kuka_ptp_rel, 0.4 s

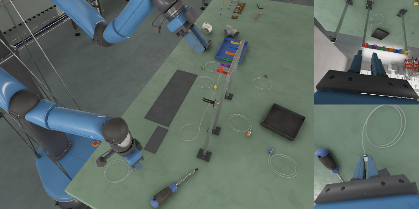R joints -7 33 63 4 -86 -60, 656 -135 44, 15 9 -99, -91 41 -10, 11. L joints -3 45 93 -1 -93 1, 760 183 380, 71 -1 -71, 2 100 0, 28. Torso joints 744. Camera 902 -429 766, -31 61 -73, 91 42 -3

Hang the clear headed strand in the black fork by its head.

R: PTP_REL {A1 -0.64, A2 -4.79, A3 13.24, A4 4.17, A5 4.71, A6 9.31}
R: GRIP(0.0)
